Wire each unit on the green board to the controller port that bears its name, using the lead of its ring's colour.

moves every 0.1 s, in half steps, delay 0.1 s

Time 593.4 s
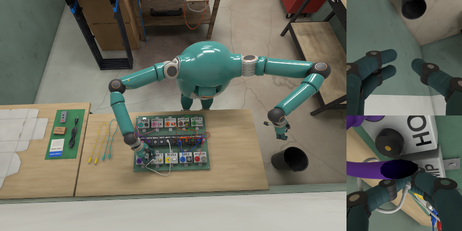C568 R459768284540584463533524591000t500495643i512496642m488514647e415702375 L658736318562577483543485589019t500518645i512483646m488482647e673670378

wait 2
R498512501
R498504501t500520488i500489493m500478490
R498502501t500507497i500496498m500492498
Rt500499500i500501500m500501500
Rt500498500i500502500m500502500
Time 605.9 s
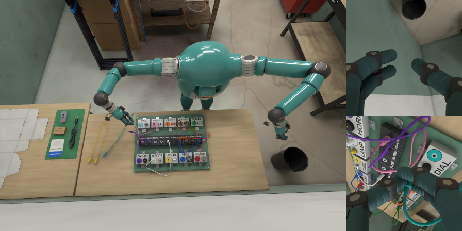C568 R429743338549584477471541586000t500494643i512499644m488515648e408721420 L658736318562577483543485589019t500518645i512483646m488482647e673670378

R522558522535524484500t500505498i500499500m500487495e497468518
R509556510524516490500e497470505
R503550503513510494500e499488498
R500544500506506498500t500507497
R500544500502502499500
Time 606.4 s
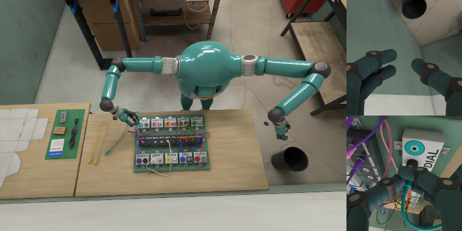C568 R434758343555582488491521597000t500493644i512500645m488515648e407715424 L658736318562576483543485589019t500518645i512483646m488482647e673670378

R500530500
R500512500
hold
hold
hold
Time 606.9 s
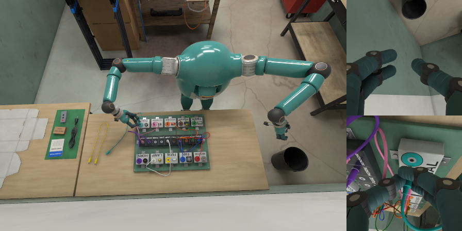C568 R434763343555582488491520598000t500493644i512500645m488515648e407716425 L658736318562577483543485589019t500518645i512483646m488482647e673670378

hold
hold
R500498500
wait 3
R503506501499500504500
R505514503500500506500
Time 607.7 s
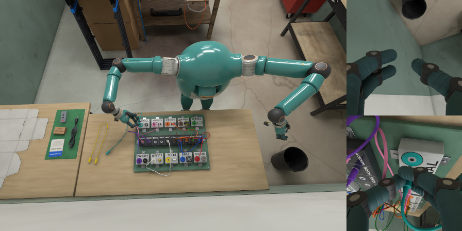C568 R434763343555582488491520598000t500493644i512500645m488515648e407716425 L658736318562577483543485589019t500518645i512483646m488482647e673670378

R503516501
R500514500
R500512500
R500510500
hold
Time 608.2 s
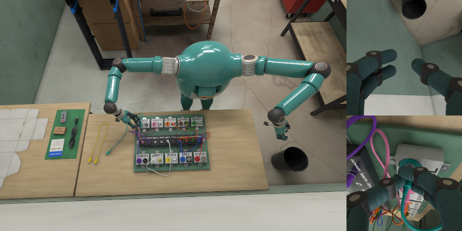C568 R434766343553584488491520598000t500493644i512500645m488515648e408717425 L658736318562577483543485589019t500518645i512483646m488482647e673670378

Rt500509496i500496498
Rt500511495i500495497m500485494
Rt500513493i500493496m500483493
R500504500t500517490i500490494m500479491
R500506500499500503500t500525484i500484490m500472487
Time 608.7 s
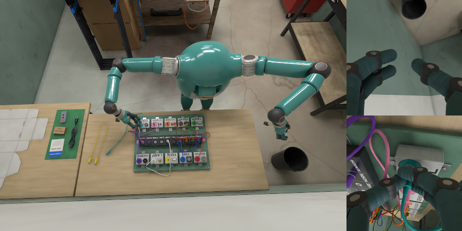C568 R434767343553584488491520598000t500494644i512500644m488515648e408717425 L658736318562577483543485589019t500518645i512483646m488482647e673670378

R500510500499500504500t500526482i500482489m500470485
R500512500t500526483
R500514500i500484490
R500518500
R498520501
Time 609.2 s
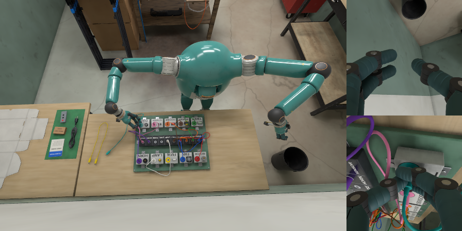C568 R434768343552585488490520597000t500496642i512498643m488515647e408717425 L658736318562577483543485589019t500518645i512483646m488482647e673670378

R498514501501500502500
hold
hold
R500508500
R500504500t500524484i500485491m500471486
R500504500t500516490i500493495m500478490
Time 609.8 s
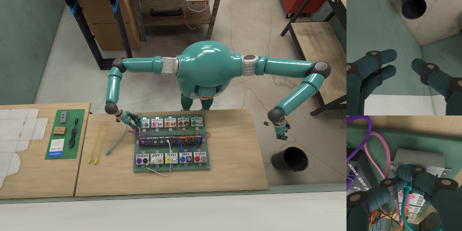C568 R434769343552585488490520597000t500496642i512498643m488515647e408717425 L658736318562577483543485589019t500518645i512483646m488482647e673670378

Rt500500499i500508501m500492496
Rt500487503i500518504m500501499
R500504500t500486503i500518503m500503499
Rt500485503i500514503
Rt500493501
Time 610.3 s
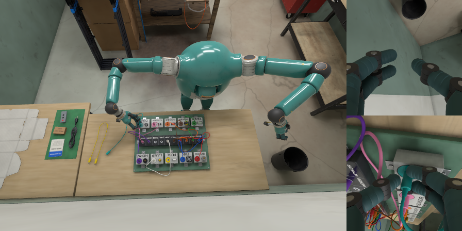C568 R434769343551585488490520597013t500484645i512512645m488517646e408717425 L658736318562577483543485589019t500518645i512483646m488482647e673670378

Rt500498500i500506502
Rt500501500i500507502
Rt500502500i500507502
Ri500508502
hold
Ri500508502
R499500503t500499500i500509502
R495484504i500510503
R491466503
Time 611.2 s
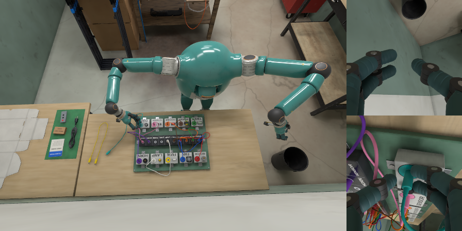C568 R434769343551585488490520597019t500482645i512517646m488518646e408717425 L658736318562577483543485589019t500518645i512483646m488482647e673670378

R486442502i500500501
R485426505i500495499e499470503 Le500502500
R483420506e497456499
R484422503e498452501
R490434501i500498499e499454498
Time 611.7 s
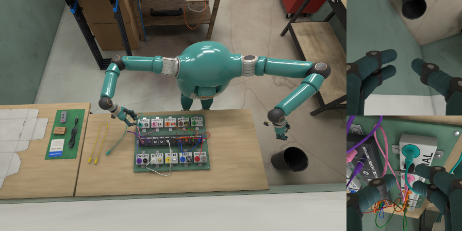C568 R430753344551585488490520597021t500481645i512521647m488518646e407710426 L658736318562577483543485589019t500518645i512483646m488482647e673670378

R496456499e501464502
R498478501e501482502
Re501492502
hold
hold
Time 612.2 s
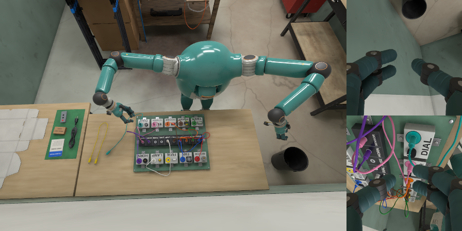C568 R429742344551585488490520597020t500481645i512519647m488518646e407703426 L658736318562577483543485589019t500518645i512483646m488482647e672670378

R500498494492494501500
R498500486486486502500
R496502480480478502500
R496502474473472502500
R497502472470470504500
